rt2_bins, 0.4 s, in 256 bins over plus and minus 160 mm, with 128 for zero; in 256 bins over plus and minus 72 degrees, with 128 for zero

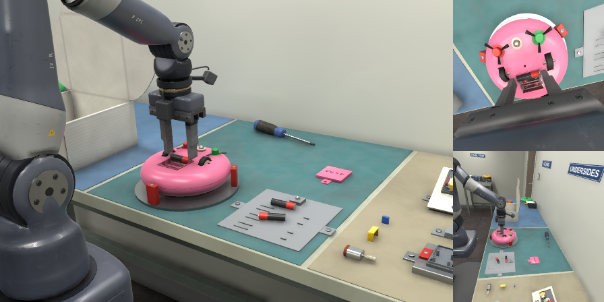R 402 -6 91, 1 1 -100, 0 -100 -1, 55. Base. Camera -317 -677 464, 74 57 -36, 59 -80 -5

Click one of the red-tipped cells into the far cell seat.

0 128 128 128 128 128 128 200 128 128 128
